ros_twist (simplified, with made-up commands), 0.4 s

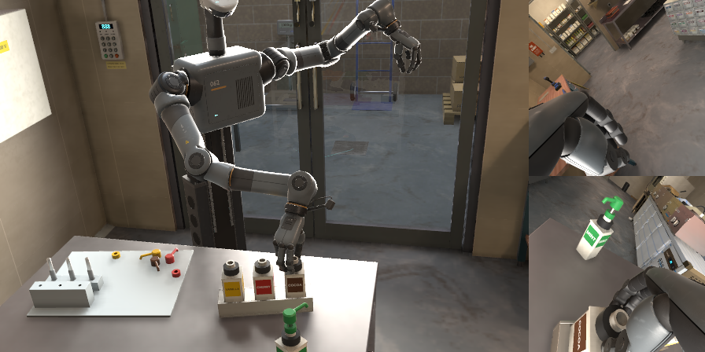R 682 -185 1020, 1 1 -100, 40 -92 0, 35, tips 14 20 123, 26 72 125, 6 70 124, -13 41 58. L 426 538 1379, 0 0 -100, -90 -44 0, 5, tips 17 -36 124, 24 -57 125, 6 -57 125, -13 -40 67. Base. Camera 1710 -928 1906, -76 49 -43, 57 82 -7

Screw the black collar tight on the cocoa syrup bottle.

right_twist: {linear: {x: -0.002, y: 0.000, z: 0.000}, angular: {x: -0.01, y: 0.00, z: -0.66}}
right_gripper: {position: 0.019}
right_thumb: {thumb_x: 0.004, thumb_y: 0.000, thumb_z: 0.000}
right_index: {index_x: 0.000, index_y: 0.000, index_z: 0.000}
right_middle: {middle_x: 0.000, middle_y: 0.000, middle_z: 0.000}
right_ring: {ring_x: 0.000, ring_y: 0.002, ring_z: -0.004}
left_twist: {linear: {x: 0.000, y: 0.000, z: 0.000}, angular: {x: 0.00, y: 0.00, z: 0.00}}
left_gripper: {position: 0.005}
left_thumb: {thumb_x: 0.000, thumb_y: 0.000, thumb_z: 0.000}
left_index: {index_x: 0.000, index_y: 0.000, index_z: 0.000}
left_middle: {middle_x: 0.000, middle_y: 0.000, middle_z: 0.000}
left_ring: {ring_x: 0.000, ring_y: 0.000, ring_z: 0.000}
cmd_vel: {linear: {x: 0.000, y: 0.000}, angular: {z: 0.000}}
